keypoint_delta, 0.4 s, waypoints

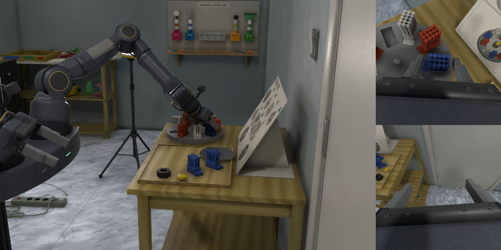R -293 343 892, 86 50 6, 7 0 -100, 110. L 92 527 1665, 52 69 49, 69 -1 -72, 58. Base. Camera 591, 0 30 95, 100 0 0

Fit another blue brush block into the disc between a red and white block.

R500500500 L477438457503497497505497500 B500500500
